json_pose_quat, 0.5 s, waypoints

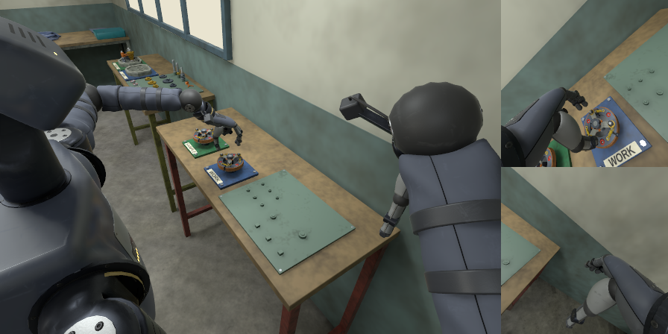R 506 -275 356, 0 0 -100, 100 0 0, 96, tips 15 -12 123, 21 106 124, 4 106 125, -13 107 122, -28 104 102. L 545 382 130, 5 0 -100, -99 10 -5, 62, tips 15 -8 124, 24 -85 126, 6 -85 125, -10 -40 66, -21 -39 59. Base. Camera 131 -389 672, 45 67 -60, 83 -56 0
{"right": {"position": [0.506, -0.275, 0.356], "rotation": [0.001, -0.706, -0.708, 0.002], "gripper": 0.096, "thumb": [0.015, -0.012, 0.123], "index": [0.021, 0.106, 0.124], "middle": [0.004, 0.106, 0.125], "ring": [-0.013, 0.107, 0.122], "little": [-0.028, 0.104, 0.102]}, "left": {"position": [0.545, 0.382, 0.130], "rotation": [0.017, -0.670, 0.742, -0.016], "gripper": 0.062, "thumb": [0.015, -0.008, 0.124], "index": [0.024, -0.085, 0.126], "middle": [0.006, -0.085, 0.125], "ring": [-0.010, -0.040, 0.066], "little": [-0.021, -0.039, 0.059]}, "base": [0.000, 0.000, 0.000]}

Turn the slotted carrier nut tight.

{"left": {"position": [0.527, 0.370, 0.157], "rotation": [0.004, -0.482, 0.876, -0.007], "gripper": 0.063, "middle": [0.006, -0.086, 0.125]}}
